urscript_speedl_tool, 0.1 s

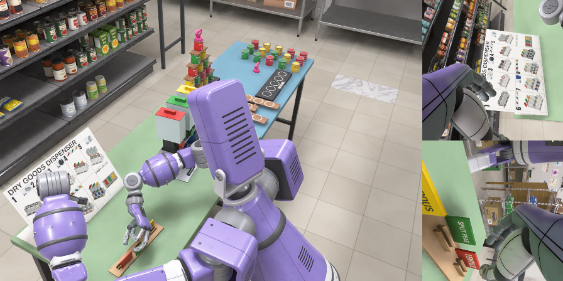R -252 1171 843, -43 61 -66, 84 0 -55, 32, tips 15 23 124, 24 70 125, 6 70 125, -10 40 66. L -450 882 767, -41 91 -6, 14 0 -99, 68, tips 15 -5 125, 24 -88 125, 7 -88 125, -10 -40 66. Base. Camera 1248, 2 63 78, 100 -3 0

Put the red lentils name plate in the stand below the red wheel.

speedl(in_tool([0.006, -0.001, 0.005, 0.00, 0.00, 0.00]), a=5) # right
rq_move(168) # right
set_thumb([0.000, 0.000, 0.000]) # right
set_index([0.000, 0.000, 0.000]) # right
set_middle([0.000, 0.000, 0.000]) # right
set_ring([0.000, 0.000, 0.000]) # right
speedl(in_tool([0.000, 0.000, 0.000, 0.00, 0.00, 0.00]), a=5) # left
rq_move(72) # left
set_thumb([0.000, 0.000, 0.000]) # left
set_index([0.000, 0.000, 0.000]) # left
set_middle([0.000, 0.000, 0.000]) # left
set_ring([0.000, 0.000, 0.000]) # left
set_base([0.000, 0.000, 0.00])
